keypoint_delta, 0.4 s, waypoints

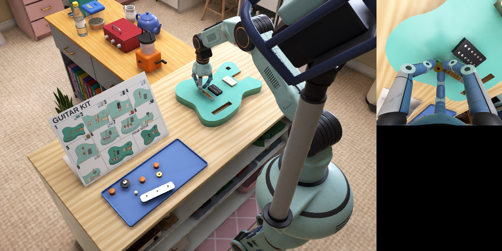R 74 1030 1202, -1 100 0, 74 1 -68, 15, tips 0 -16 146, 11 8 146, -12 12 146. Base. Camera 1105, 1 74 68, 100 -1 0

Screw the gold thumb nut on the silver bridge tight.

R497499499512500490489500509t500510495i490497495m508482492 B500500500
